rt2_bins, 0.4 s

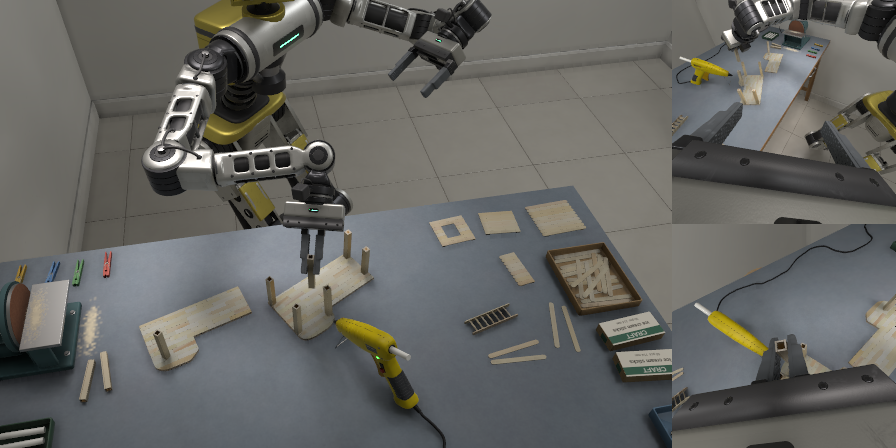R 503 -456 180, 37 -67 -64, -88 -48 0, 12. L 430 27 299, -27 -83 -48, -90 40 -18, 110. Camera 954 -1030 1056, -39 57 -72, 83 56 0

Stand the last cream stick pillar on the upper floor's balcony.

0 77 69 129 128 128 91 237 128 128 128 128 128 128 0
